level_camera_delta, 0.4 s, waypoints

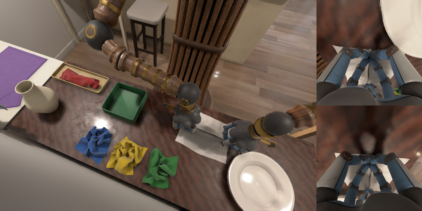R 159 730 271, 14 99 -6, 91 -11 40, 7, tips 0 -15 173, 13 1 174, 0 12 173, -12 0 173. L 358 730 189, -15 99 5, 38 11 -92, 9, tips 0 15 173, 14 -1 173, 0 -14 172, -13 0 172. Base. Camera 745, 2 88 47, 100 -2 0

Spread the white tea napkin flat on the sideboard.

R500502501500500500493t500503501i494500498m500494499r504501499 L501504501501500501491t500497501i494501499m500505500r505499499 B500499500
